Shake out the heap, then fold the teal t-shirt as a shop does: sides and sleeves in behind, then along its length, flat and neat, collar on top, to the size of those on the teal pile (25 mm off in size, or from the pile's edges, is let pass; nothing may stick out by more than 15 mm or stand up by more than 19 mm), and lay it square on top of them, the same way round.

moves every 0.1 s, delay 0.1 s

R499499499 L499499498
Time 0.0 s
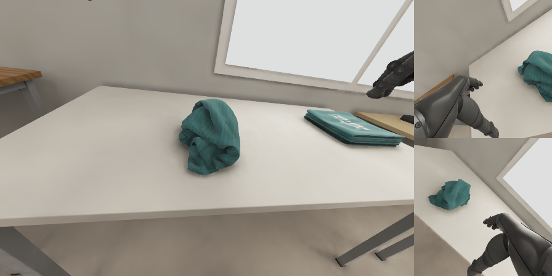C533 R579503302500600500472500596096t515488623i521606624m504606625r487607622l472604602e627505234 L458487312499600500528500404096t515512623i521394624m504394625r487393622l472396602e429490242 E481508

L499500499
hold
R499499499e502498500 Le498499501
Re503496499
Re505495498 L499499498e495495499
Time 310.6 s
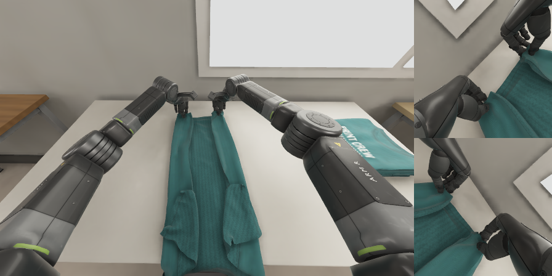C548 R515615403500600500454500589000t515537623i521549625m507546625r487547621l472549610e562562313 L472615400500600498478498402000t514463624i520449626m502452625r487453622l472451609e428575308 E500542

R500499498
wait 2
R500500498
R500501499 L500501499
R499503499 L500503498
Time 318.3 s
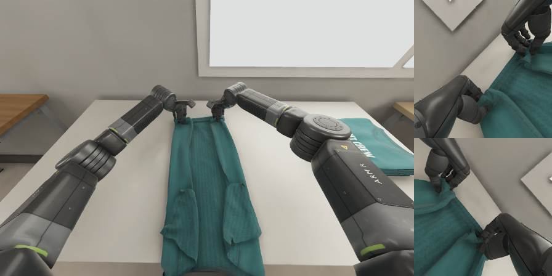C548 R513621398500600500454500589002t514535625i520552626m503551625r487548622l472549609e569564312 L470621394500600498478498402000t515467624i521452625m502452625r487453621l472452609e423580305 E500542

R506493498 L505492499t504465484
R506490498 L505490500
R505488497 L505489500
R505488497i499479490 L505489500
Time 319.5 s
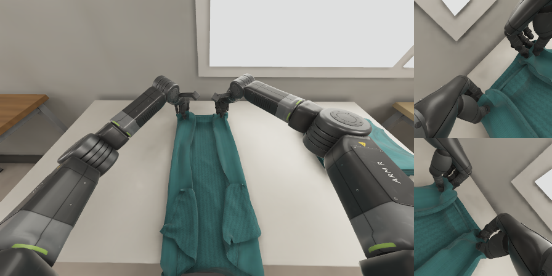C548 R518613397500600500454500589001t516535625i522551626m507552627r487548622l472549609e575559311 L475613395500600498478498402000t515467624i521452625m503452626r487453621l472452609e425576307 E500542

hold
hold
L500499499
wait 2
R502498498500501500500 L501498499500501500500
R504498498500502501500 L503498500
R507497498501503501500 L506496501501503500500
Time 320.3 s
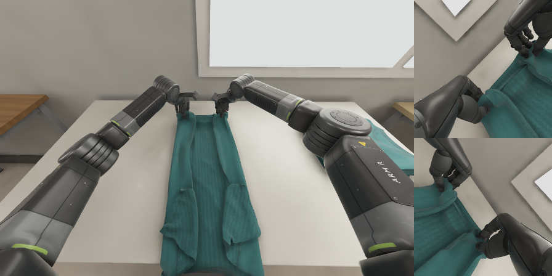C548 R518613397500600500454500589001t516535625i522551626m507552627r487548622l472549609e575559311 L475613395500600498478498402000t515467624i521452625m503452626r487453621l472452609e425576307 E500542

R509496498501504500500 L508496501502504500500
R511495498501504500500 L509495501502505500500
R510495497501505500500 L509496501501505500500
R510496497501505500500 L509496502501505499500
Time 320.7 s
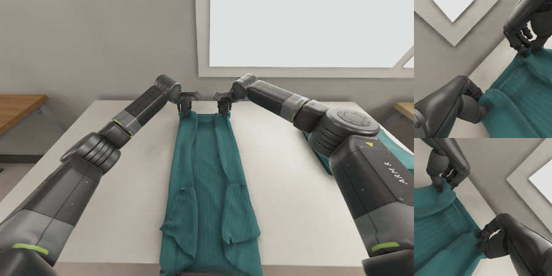C548 R521612397499600501458499591001t516535625i522551626m507552627r487548622l472549609e578558310 L477612396500600500474500403000t515467624i521452625m503452626r487453621l472452609e427576308 E500542

R510495498501505500500 L509495502502504499500
R511495498501505501500 L509495501502504499500
R511495498501505501500 L509495501502505500500
R509496498 L507496501501505500500
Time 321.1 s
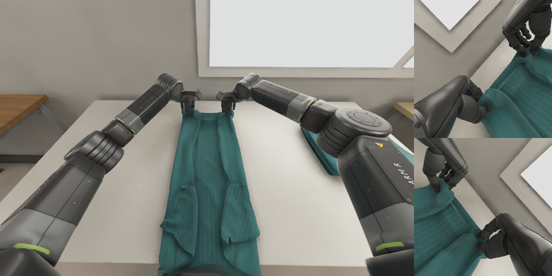C548 R525610396499600503465497594001t515535625i522551626m507552627r487548622l472549609e582558309 L481610397501600502467502405000t515467624i521451625m503452626r487453621l472452609e429575309 E500542

R506496498500503500500 L505496501501503500500
R504497498 L503497500
hold
hold
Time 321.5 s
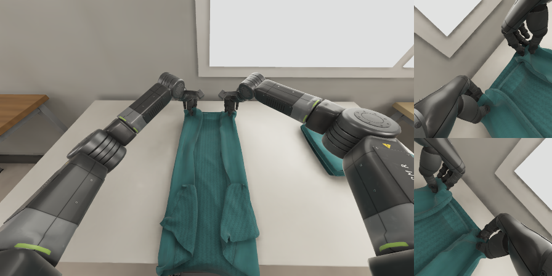C548 R528609396498600503469497595001t515535625i522551626m507552627r487548622l472549609e585557308 L484609398501600503463503407000t515467624i521451625m503452626r487453621l472452609e431574309 E500542

L500499499500501500500
hold
hold
hold
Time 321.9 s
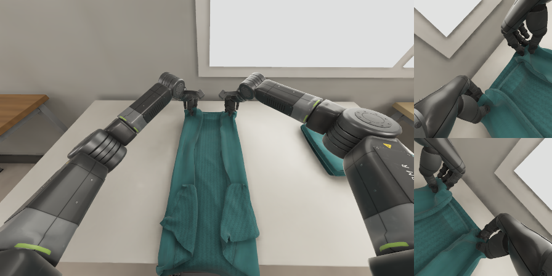C548 R528609396498600503469497595001t515535625i522551626m507552627r487548622l472549609e585557308 L484609398501600503462503407000t515467624i521451625m503452626r487453621l472452609e431574309 E500542

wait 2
R499495494501500500500 L499495494501500499500e493498500
R499491489 L499490489
R500485483502500500500 L498484482502500499500
R500481478503500501500 L499481477502500499500
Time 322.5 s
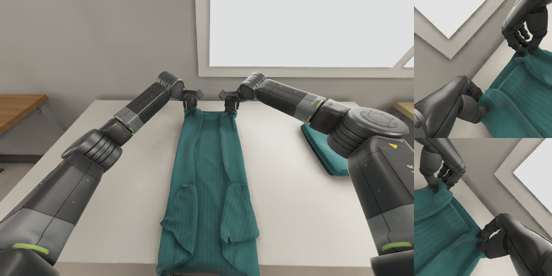C548 R528608394499600504469496595001t515535625i522551626m507552627r487548622l472549609e587556307 L484608396502600504462504407000t515467624i521451625m503452626r487453621l472452609e428574309 E500542

R500479476503500501500m498488493e520489491 L498480475503499499500
R499479476503500501500e518488492 L498480475
R499479476502499501500 L498480476502500499500
R499480475502499501500 L498480476502500499500
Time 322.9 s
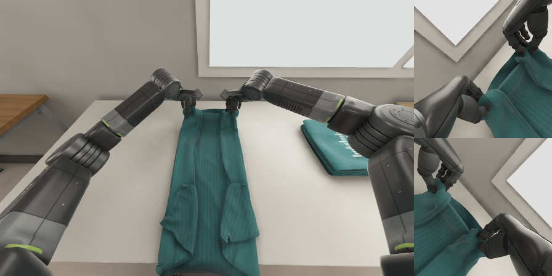C548 R528599384497600509469491595001t515536625i522552626m504552627r487548622l472549609e595552304 L483599386503600508463508407000t515467624i521451625m503452626r487453621l472452609e420575306 E500542

R499479475502500501500 L499479476503500499500
R499479475502500501500 L499479475502500499500
R499479476502500501500 L499480475502500499500
R499480476503499501500 L499480475502500499500
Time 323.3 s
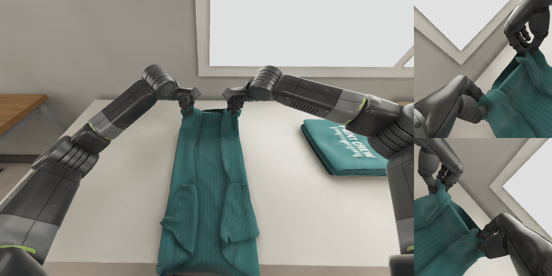C548 R527592376496599511469488594001t515536625i522552626m504552627r487548622l472549609e601549300 L483592378504599511464512408000t515467624i521451625m503452626r487453621l472452609e414575304 E500542

R499480476 L499480475503500499500
R499479476503499501500 L499479476503500499500
R499479476e511491491 L498479476502500499500
R500480476503500501500m501487493e510490491 L498480475502499499500
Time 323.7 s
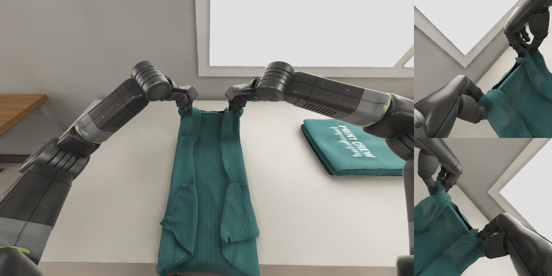C548 R527584366494599516468483593001t515536625i522552626m504552627r487548622l472549609e606547297 L483584367506599516464517408000t515467624i521451625m503452626r487453621l472452609e409574302 E500542

R499480476503500501500e510490491 L499480475503499499500
R499481475503499501500 L499480475503500499500
R499480475502499501500t505537482 L499479476502500499500
R499479476502499501500 L498480475502500499500
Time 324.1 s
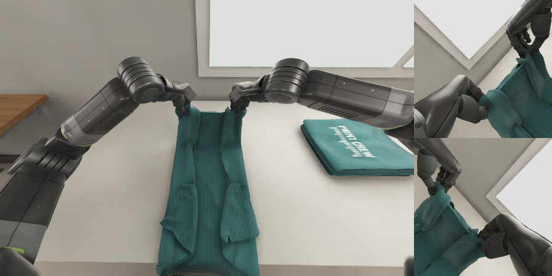C548 R527576357493598520468479592001t514536625i523552626m501552626r487548622l472549609e610543293 L482576358508598520465521409000t515466624i521451625m503452626r487453621l472452609e406573301 E500542

R499479476503500501500 L498480475503500499500e492490498
R499479476503500501500 L499479475503500499500
R499479476503500501500 L499478476503500499500
R499479476503500501500 L499479476503500499500
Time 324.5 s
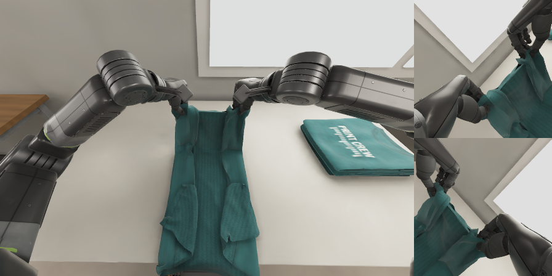C548 R526568348491597524468474591001t514536625i523552626m501552626r487548622l472549609e613540290 L482568349509597524466526410000t515466624i521451625m503452626r487453621l472452609e403569300 E500542

R499479476504500501500 L498479476503500499500
R499478476504500501500 L499479476504500499500
R499479476504500501500 L499478476504500498500
R499479477504500501500e505487493 L499478476504500498500
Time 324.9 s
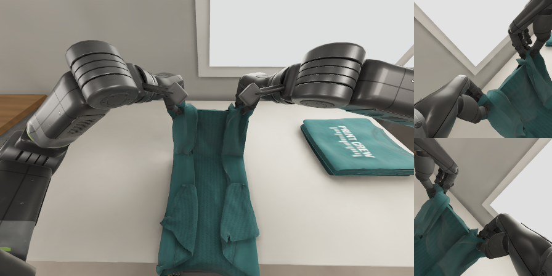C548 R526560339490595529469469590001t514536625i523552626m501552627r487548622l472549609e615537288 L481560340511595529466531411000t515466624i521451625m503452626r487453621l472452609e402566301 E500542

R499479477503500501500 L498478476503500499500
R499479477503499501500 L499479477503500499500
R499482481503499501500 L499482481503500499500e500486502
R500487486502500501500 L499487486e497485500
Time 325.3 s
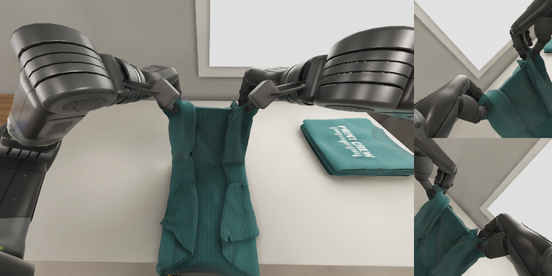C548 R526552330488593534469464588001t514536625i523552626m501552627r487548622l472549609e617532285 L481552331513593534467536413000t515466624i521451625m503452626r487453621l472452609e402561302 E500542

R500492492 L499492492501500500500e496489499
hold
hold
hold
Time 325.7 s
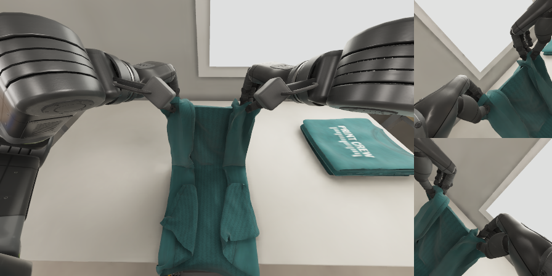C548 R525550328487593535469463588001t514536625i523552626m501552627r487548622l472549609e617531284 L481550328513593535467537413000t515466624i521451625m503452626r487453621l472452609e401557302 E500542

hold
hold
R499498499
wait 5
R499499499
R499499500 L500499500 B499500500
R500499501 L500499501
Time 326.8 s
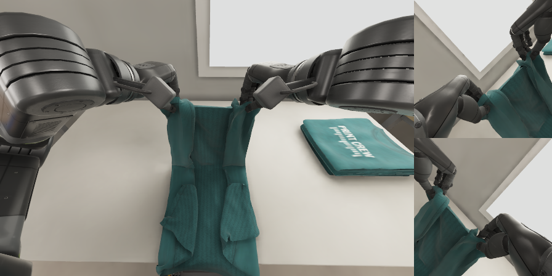C548 R525550328487593535469463588001t514536625i523552626m501552627r487548622l472549609e617531284 L481550328513593535467537413000t515466624i521451625m503452626r487453621l472452609e401557302 E500542

R500499501 L500499501 B498500500
R500499502 L499499502 B496500500
R500499503 L499499503 B495500500
R500498503501500500500 L499498504 B495500500
